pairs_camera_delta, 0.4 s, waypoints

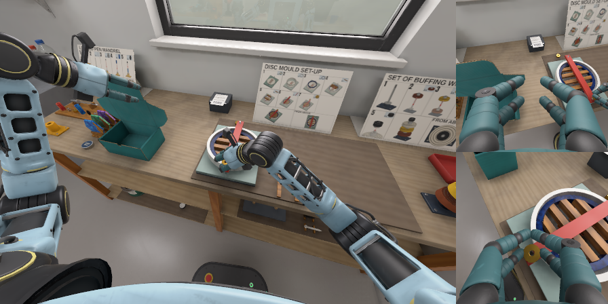R -16 23 557, -47 13 87, 70 -54 46, 0, tips 19 -8 129, 19 5 127, -19 19 131, -19 -20 131. L -290 -179 449, 35 -10 93, 89 35 -30, 24, tips 19 20 131, 19 -20 131, -19 -20 131, -19 20 131. Base. Camera 556, 0 -65 -76

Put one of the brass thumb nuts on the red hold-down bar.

R: position x=+0 y=+4 z=+5 rotation rx=+0.0 ry=+0.0 rz=+0.1 thumb thumb_x=+0 thumb_y=+13 thumb_z=-8 index index_x=+0 index_y=-19 index_z=-13 middle middle_x=+0 middle_y=-28 middle_z=-14 ring ring_x=+0 ring_y=+29 ring_z=-14 | L: position x=+0 y=+0 z=+0 grip=-1 thumb thumb_x=+0 thumb_y=+0 thumb_z=+0 ring ring_x=+0 ring_y=+0 ring_z=+0 | base forward=+0 left=+0 turn_left=+0.0
